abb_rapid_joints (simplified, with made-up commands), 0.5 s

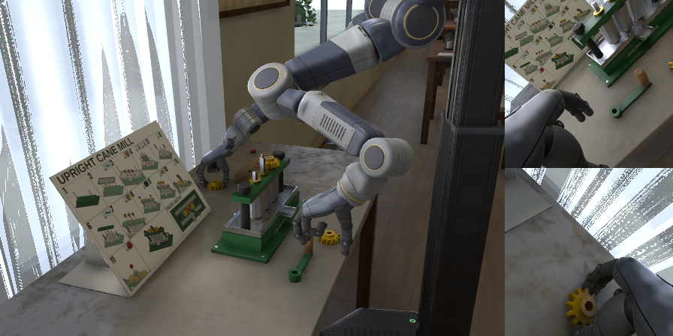R joints 27 47 -93 56 16 -44 67, 591 -140 16, 0 0 -100, 99 -10 0, 49, tips 15 15 125, 24 78 126, 6 79 125, -10 40 66, -21 39 59. L joints 10 61 120 109 -37 -110 -157, 239 386 132, 1 0 -100, -91 42 0, 70, tips 15 -4 125, 24 -89 125, 6 -89 126, -10 -40 66, -22 -39 60. Torso joints 679. Base. Camera 241 1200 622, 15 -91 -37, -99 -15 -3
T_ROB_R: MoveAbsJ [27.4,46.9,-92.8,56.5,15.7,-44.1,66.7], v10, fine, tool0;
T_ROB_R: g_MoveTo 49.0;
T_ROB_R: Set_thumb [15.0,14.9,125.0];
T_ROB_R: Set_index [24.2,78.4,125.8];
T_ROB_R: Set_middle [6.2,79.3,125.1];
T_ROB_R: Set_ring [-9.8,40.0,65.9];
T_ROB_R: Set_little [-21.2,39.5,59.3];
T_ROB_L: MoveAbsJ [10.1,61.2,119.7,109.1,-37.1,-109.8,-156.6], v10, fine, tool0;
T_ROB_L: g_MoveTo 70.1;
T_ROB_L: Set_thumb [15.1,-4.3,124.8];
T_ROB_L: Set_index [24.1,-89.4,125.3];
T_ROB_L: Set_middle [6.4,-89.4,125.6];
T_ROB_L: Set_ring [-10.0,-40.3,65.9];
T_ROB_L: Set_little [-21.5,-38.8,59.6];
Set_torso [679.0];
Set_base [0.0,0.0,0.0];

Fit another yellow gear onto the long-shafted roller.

T_ROB_R: MoveAbsJ [29.4,48.6,-94.5,61.6,17.1,-47.2,66.4], v50, fine, tool0;
T_ROB_R: g_MoveTo 30.7;
T_ROB_R: Set_thumb [17.0,38.9,119.4];
T_ROB_R: Set_index [22.9,64.8,123.3];
T_ROB_R: Set_middle [6.2,63.9,121.8];
T_ROB_R: Set_ring [-9.8,40.3,60.9];
T_ROB_R: Set_little [-20.5,40.0,54.9];
T_ROB_L: g_MoveTo 69.6;
T_ROB_L: Set_thumb [15.2,-4.4,124.9];
T_ROB_L: Set_index [24.1,-89.1,125.9];
T_ROB_L: Set_middle [6.4,-89.6,125.6];
T_ROB_L: Set_ring [-10.0,-40.5,65.9];
T_ROB_L: Set_little [-21.2,-38.8,59.2];
Set_base [-0.1,0.1,0.0];
